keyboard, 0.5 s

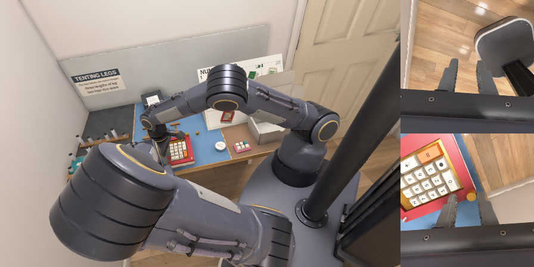R -206 666 529, 0 100 0, -13 0 -99, 30. L -182 615 324, 0 100 0, 90 0 43, 27. Base. Camera 1590, -7 71 70, 100 10 0

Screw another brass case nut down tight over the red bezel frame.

R> d29 r7 w48 q41
